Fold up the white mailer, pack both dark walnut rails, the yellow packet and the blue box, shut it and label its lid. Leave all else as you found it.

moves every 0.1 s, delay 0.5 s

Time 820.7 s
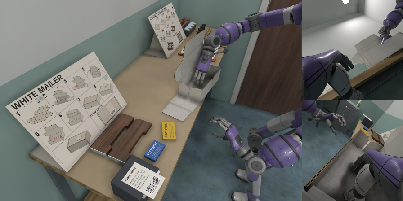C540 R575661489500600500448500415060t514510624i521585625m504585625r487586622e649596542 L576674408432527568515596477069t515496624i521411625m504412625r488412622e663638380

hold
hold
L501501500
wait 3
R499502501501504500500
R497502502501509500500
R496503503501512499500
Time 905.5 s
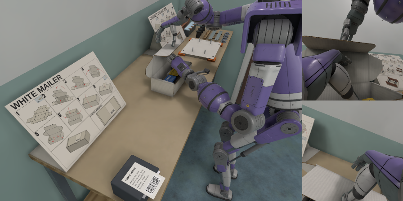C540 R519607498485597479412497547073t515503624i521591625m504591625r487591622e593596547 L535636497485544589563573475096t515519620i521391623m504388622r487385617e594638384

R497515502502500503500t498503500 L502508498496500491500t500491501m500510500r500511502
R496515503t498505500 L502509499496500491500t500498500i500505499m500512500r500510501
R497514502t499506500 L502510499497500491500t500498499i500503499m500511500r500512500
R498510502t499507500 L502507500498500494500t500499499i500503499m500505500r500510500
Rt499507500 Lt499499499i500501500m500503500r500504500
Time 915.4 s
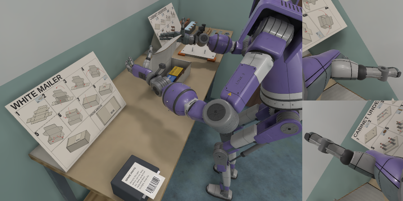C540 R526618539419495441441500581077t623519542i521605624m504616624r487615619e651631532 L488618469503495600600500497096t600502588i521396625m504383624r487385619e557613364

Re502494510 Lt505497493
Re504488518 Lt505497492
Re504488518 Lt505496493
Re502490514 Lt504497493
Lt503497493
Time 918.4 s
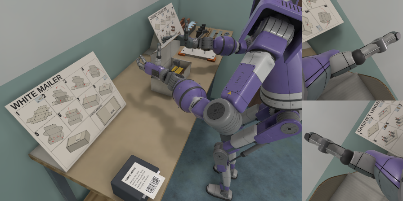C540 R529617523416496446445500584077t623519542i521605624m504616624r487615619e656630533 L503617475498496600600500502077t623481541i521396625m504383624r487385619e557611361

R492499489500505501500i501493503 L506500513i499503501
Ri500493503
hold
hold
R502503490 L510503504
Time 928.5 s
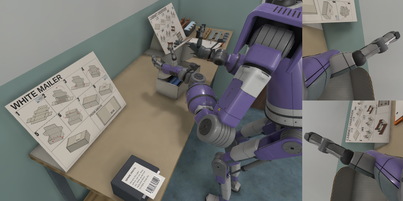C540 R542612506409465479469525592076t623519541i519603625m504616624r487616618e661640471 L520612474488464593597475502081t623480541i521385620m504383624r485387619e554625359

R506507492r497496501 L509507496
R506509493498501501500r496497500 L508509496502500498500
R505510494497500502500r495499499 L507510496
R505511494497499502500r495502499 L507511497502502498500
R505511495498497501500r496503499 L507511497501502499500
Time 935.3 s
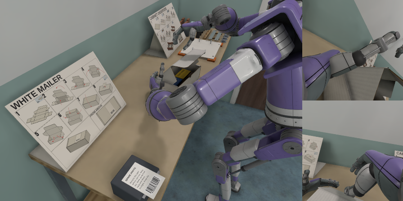C540 R536603480459588475418477553043t515518625i521576625m504576625r488577622e621600533 L520642464569513571572499431081t623480541i521385620m504383624r488384618e527595357

R498500491503497496500
R499501497501499498500
hold
R500500500500500500500
hold
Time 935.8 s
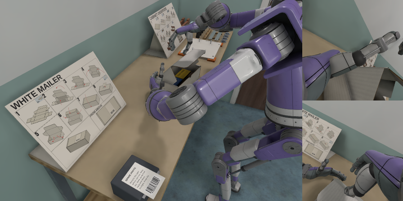C540 R533604467480597489407485533043t515518625i521576625m504576625r488577622e601591526 L520642464569513571572499431081t623480541i521385620m504383624r488384618e527595358

R500501500
R503507498 L502500499
R507514495 L504501498
R509518494 L505501497
R509519494500501501500 L505501497
R508520495501501503500e508511501 L503501498500501500500
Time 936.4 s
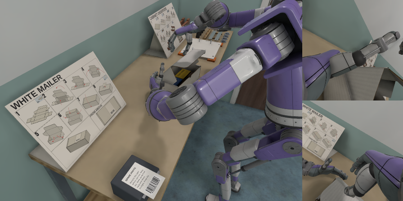C540 R533604466483598490406487531043t515518625i521576625m504576625r488577622e598590524 L520642464569513571572499431081t623480541i521385620m504383624r488384618e527595357

R507521496502500506500
R506521497503500507500 L500500500
R505522497503500508500
R503522498503500510500t500499500
R500522501503500511500t500499499
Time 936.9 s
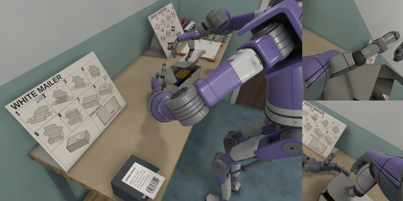C540 R536611463482598490406486532043t515518625i521576625m504576625r488577622e600594524 L522642463569513571572499431081t623480541i521385620m504383624r488384618e527595356

R497522504503500509500
R493520507502500506500e512507503
R489517509e507501504
R486514511500500499500t499505500i500498500m500499500r500496500
R489509508t500509500i500495500m500498500r500495500
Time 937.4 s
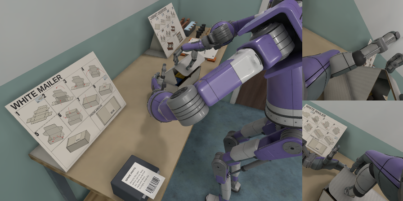C540 R538622462467594495410470531044t515517625i521576625m504576625r488577622e606602524 L523642463569513571571499430081t623480541i521385620m504383624r488384618e527595356

hold
R498502502i500496499
Lr499501501
Rt500505500i500498500
R497502503t499503499i500499500m500501500 Lr499502501
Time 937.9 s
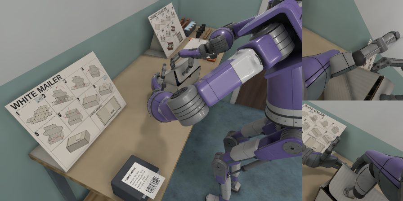C540 R534630466462592497411464530046t516515624i521577626m504576625r488575622e611605525 L522642463569513571571499430081t623480541i521385620m504383624r488383617e527595356

R496502504t499502499
R498506502501500503500i499500500 Lr499502501
R502510500502500507500
R505513498503500508500t499506500i500499500
R506512497503500507500t499507500i500497500m500499500 Lr499502501
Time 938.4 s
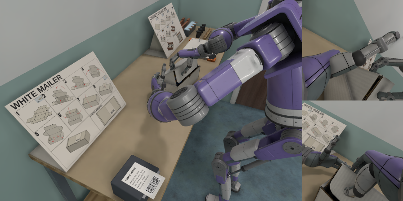C540 R534630466462592497411464530044t516516625i521576625m504575625r488572621e612605526 L522642463569513571571499430081t623480541i521385620m504383624r487382617e527595356

R507509497501500501500
R508504496498500495500t499505500r500499500
R510501496497501491500t499504499i500496499e495495500 Lr499502501
R511501496497500490500r500499500e494495500
R509506496497500490500t500501500i500498500m500498500e496498499
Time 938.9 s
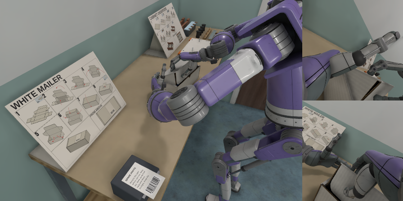C540 R534633466454589499415456529045t516516624i521577625m504576625r488572622e615608525 L522642463569513571571499430081t623480541i521385620m504383624r486383617e527595356

R507513495497500490500e497502498
R505516496498500492500
R504517496498500494500t500498500i500501500m500498499r500504500
R503514498
R501510499499500498500t500499500m500496499
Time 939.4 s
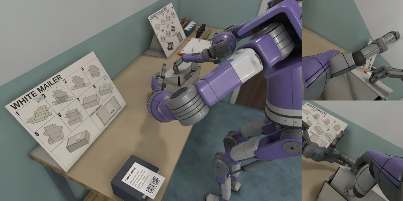C540 R539635464461592497412464530043t515518624i521576625m504577625r488573622e615608525 L522642463569513571571499430081t623480541i521385620m504383624r485385618e527595356

R500506500
Rm500496500
R500501500m500496500
R500500500500500500500m501495500
hold
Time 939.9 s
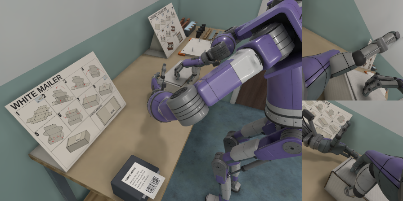C540 R541641462472596494408475531044t515518624i521576625m504579625r487576622e615610523 L522642463569513571571499430081t623480541i521385620m504383624r485385618e527595356

hold
hold
hold
R500502501m499498500
R500503501500499499500
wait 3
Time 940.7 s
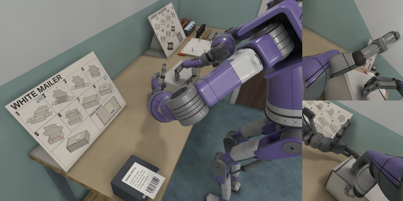C540 R542642462472596494408475531043t515518624i521576625m505575625r487577622e615610523 L522642463569513571571499430081t623480541i521385620m504383624r485385618e527595356

R500489501t500494500i500506500m499504500r500505500 L486491492
R501476504500500499500t500490500i500510500m499510500r500509500 L474482484500499501500
R503471517500494498500t500491500m500511500 L469479476498495504500
R507478531499488496500m501507500e525466535 L476485473497490506500
R510481542499484495500i500501500e537458541 L479486472496487508500
R512481543499484495500e541457536 L480488472496486509500
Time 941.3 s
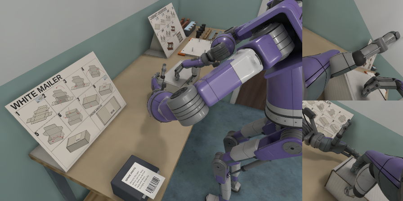C540 R542642462472596494408475530043t515518624i521576625m504575625r487577622e615610523 L522642463569513571571499430081t623480541i521385620m504383624r485385618e527595356

R511482542499484495500e542458529 L480489472496486509500
R511481541499484495500 L482488471496487509500
R514484540499485495500 L493488472496490511500
R518485541500487496500 L504487471497492513500
R520487541500488496500 L511487470497494515500
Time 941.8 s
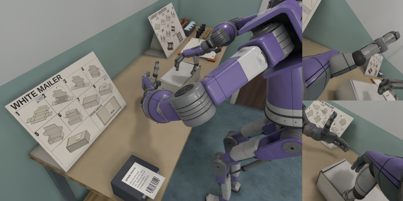C540 R544632472479597490403480517063t515508624i521586625m504586625r487586622e622598535 L510634452559521578579502439081t623480541i521385620m504383624r485385618e530586347

R520488540500488496500 L512486470497494515500
R519489539500488496500 L511487471497494515500
R518489537500488496500 L510489472497495514500
R513492524500492497500 L507493481498497510500
hold
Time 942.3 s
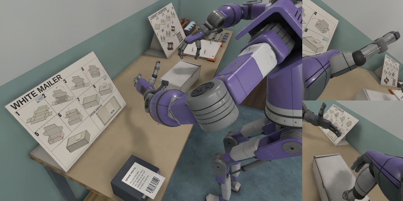C540 R552623493490598486401489490063t515508624i521585626m504586625r487586622e643579546 L503629438537536586589515456081t623480541i521385620m504383624r485385618e537575334

hold
R499500500
B499501501
R500500500 B493505511
B483513528
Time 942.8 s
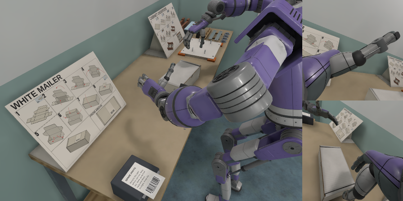C540 R561618511498599485404494472063t515508624i521585626m504586625r487586622e656572546 L507623424518547586587534463081t623480541i521385620m504383624r485385618e545560327

B472520545
B466524552
B467524550
B474518539
B488509519
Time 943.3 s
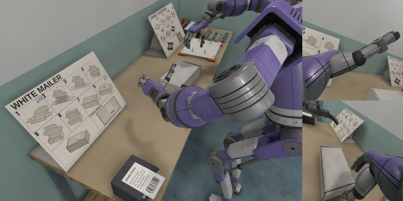C540 R561618510499599484405495471063t515508624i521585626m504586625r487586622e656571545 L508623422517547586587534464081t623480541i521385620m504383624r485385618e546561325

hold
hold
hold
hold
hold
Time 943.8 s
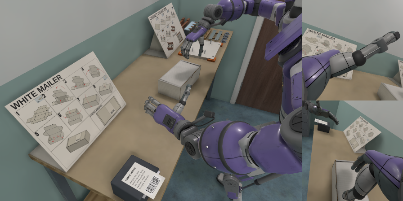C540 R555617479502599485411495456063t515508624i521585626m504586625r487586622e642572531 L516623384503547588591535478081t623480541i521385620m504383624r485385618e569560296

hold
hold
Lt500501503m500501500
Lt492513526i498502501m500515502r500507502
Lt472525552i496506503m500550492r501537502
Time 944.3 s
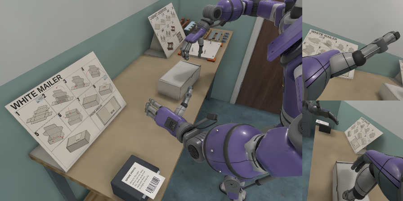C540 R554618479502599485411495455063t515508624i521585626m504586625r487586622e641572530 L516623383503547588591534479081t623480541i521385620m504383624r485385618e570561295

Lt444529565i495508503m502566469r504568480
Lt417520556i496507503m503554452r505564453
Lt420508532m503525460r503536447
Lr501509467
Lm500501493
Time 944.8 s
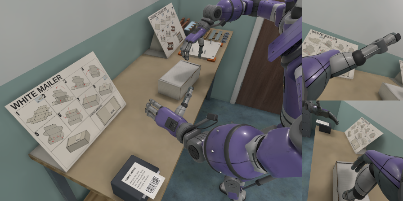C540 R554618479502599485411495455063t515508624i521585626m504586625r487586622e641572530 L516623383503547588591534479083t622484547i521386620m504387624r485386619e570561294

Lt492500500r500500497
L504502492499500503500t496490501i499505501
L512506474496499508500t498484502i500510502
L519509458493497513500t499484501i500511501
L522511452491497515500t500488500i500513500
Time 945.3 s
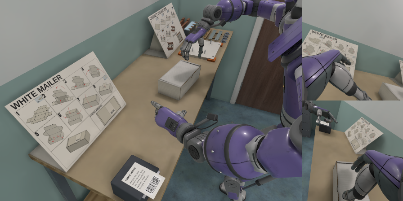C540 R554618479502599485411495455063t515508624i521585626m504586625r487586622e641572530 L516623383503547588591534479073t530513623i516394623m506456578r490460572e570561294

L522511453492498515500t500489500i500512500
L522511453492498516500t500487500i500512500
L522512452492498516500t500486500i500513500
L522512454492498515500t500489500i500512500
L518512455492497515500t500491500i500512500
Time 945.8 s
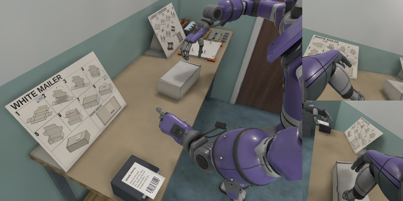C540 R554618479502599485411495455063t515508624i521585626m504586625r487586622e641572530 L520625374496551586588543479053t515499625i515404625m506457574r490460566e573556293

L509513462494495516500t500501500i500502500
L499514469496493516500t500495499i500507499m500500499r500500498
L492515474498492517500t500498500i500504500m500499500r501500500
L489514476498492517500t500497499i500503499
L488514478498492517500t501491498i501508498m500500498r500500499
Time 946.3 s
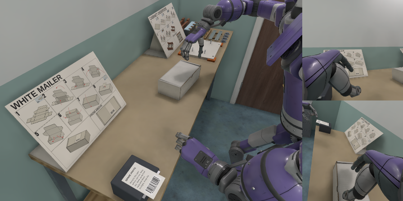C540 R554618479502599485411495455063t515508624i521585626m504586625r487586622e641572530 L531631349477560577574562475025t515480625i515423625m506457574r490460566e576550293

L487515477498491517500t500499500i499500500m500500501r499500500
L487515477499491517500t500495499i500505499m500500499r499500499
L487515478499491516500t500491498i501509498m500500497r500500497
L485516480499490516500t500501501i500498501m500500501r500500501
L482516484500489515500t500498500i500501500m500500501r501500500
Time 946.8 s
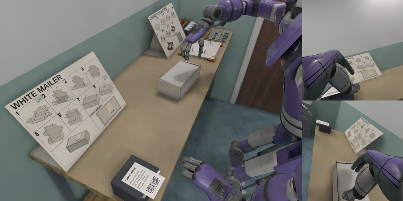C540 R554618479502599485411495455063t515508624i521585626m504586625r487586622e641572530 L530637332452554569557579477016t515475624i515432625m506456574r491460566e573560293

L478516488502488514500t500508502i499493502r500500502
L481513493503489511500m500500501r500500501
L489507497502493506500t499505501
hold
L499500500
